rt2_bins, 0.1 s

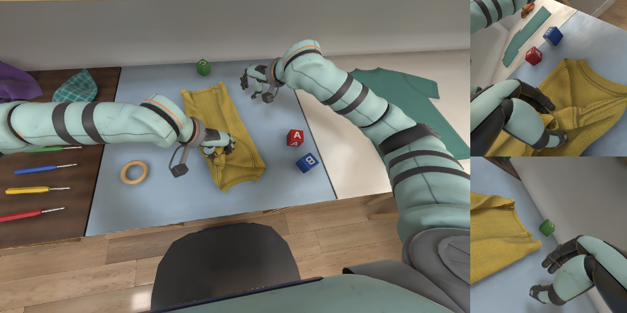R 605 -130 67, 15 9 -98, 85 50 18, 30, tips 13 18 105, 17 60 105, 3 61 105. L 410 -14 36, 0 0 -100, -25 97 0, 32, tips 13 -17 104, 17 -61 105, 3 -61 105. Base. Head -9 49. Camera 219 -12 439, 40 -10 -91, -14 -99 4

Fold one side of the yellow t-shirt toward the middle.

0 128 128 128 128 128 128 161 128 128 128 128 128 128 128 128 128 128 128 128 128 128 128 177 128 127 128 128 129 128 128 130 128 128 128 128 128 128
